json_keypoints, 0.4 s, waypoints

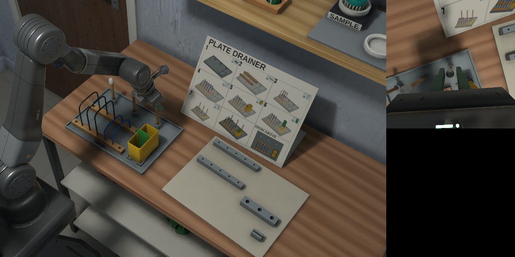R 588 -145 131, 35 -10 -93, -26 -96 0, 25. Base. Camera -339 -870 1429, 54 33 -77, 56 -83 4
{"arm": {"points": [546.7, -133.8, 243.0, 594.1, -123.6, 131.0, 582.2, -167.1, 131.1]}, "base": [0.0, 0.0, 0.000]}

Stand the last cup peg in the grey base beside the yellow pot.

{"arm": {"points": [530.9, -136.9, 286.0, 578.1, -125.8, 174.0, 567.0, -169.5, 174.0]}, "base": [-0.1, 0.2, 0.000]}
